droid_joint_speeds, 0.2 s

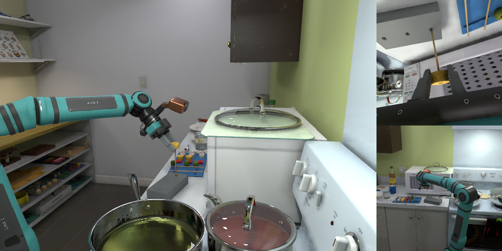R joints -41 -15 108 -39 68 68, 535 242 161, 64 -21 -74, 31 95 0, 32. Base. Camera 642 -783 491, -5 97 -23, 100 5 -2

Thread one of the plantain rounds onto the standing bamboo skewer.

[0.01, 0.00, 0.16, -0.04, -0.13, 0.10, 0.72, 0.000, 0.000, 0.00]
